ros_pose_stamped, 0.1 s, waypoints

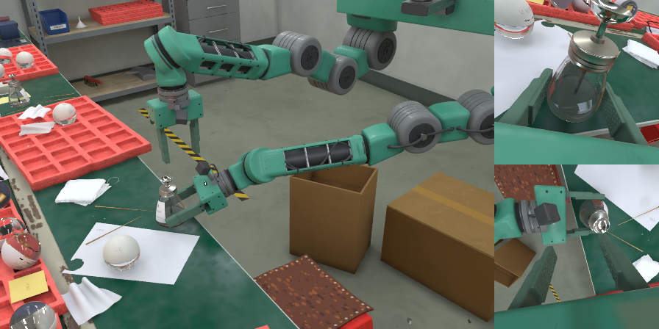R 662 -308 157, 0 0 -100, 97 -25 0, 64. L 716 -317 21, 81 -48 -34, -51 -86 0, 69. Base. Camera 1262 504 690, -61 -62 -49, -69 72 -4
right_pose: {position: {x: 0.6617, y: -0.3075, z: 0.1574}, orientation: {x: -0.790, y: -0.614, z: 0.001, w: 0.002}}
right_gripper: {position: 0.0641}
left_pose: {position: {x: 0.7164, y: -0.3170, z: 0.0212}, orientation: {x: 0.789, y: -0.218, z: 0.553, w: 0.152}}
left_gripper: {position: 0.0692}
base: {forward: 0.0000, left: 0.0000, turn_left: 0.000}

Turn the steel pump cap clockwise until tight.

right_pose: {position: {x: 0.6618, y: -0.3076, z: 0.1569}, orientation: {x: -0.790, y: -0.613, z: 0.001, w: 0.002}}
left_pose: {position: {x: 0.7164, y: -0.3164, z: 0.0194}, orientation: {x: 0.790, y: -0.217, z: 0.552, w: 0.152}}
left_gripper: {position: 0.0841}
